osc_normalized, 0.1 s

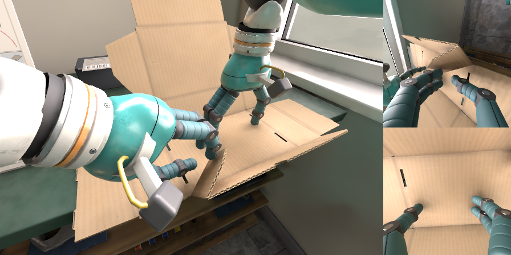R 393 -248 819, 2 1 -100, 3 100 1, 93, tips 0 -55 146, 12 55 147, -12 54 147. L 328 -120 852, 15 -70 -70, 1 71 -71, 14, tips 0 16 146, 12 -16 147, -12 -15 147. Base. Head -27 38. Camera 183 -39 1033, 70 -36 -61, -45 -89 0

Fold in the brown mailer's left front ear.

[0.000, 0.000, 0.000, 0.000, 0.000, 0.000, -0.42, 0.000, 0.000, 0.000, 0.000, 0.000, 0.000, 0.000, 0.000, 0.000, 0.049, 0.131, 0.024, 0.010, 0.001, 0.001, 0.78, 0.000, 0.000, 0.000, 0.000, 0.000, 0.000, 0.000, 0.000, 0.000, 0.000, 0.000, 0.000, 0.000, 0.000]
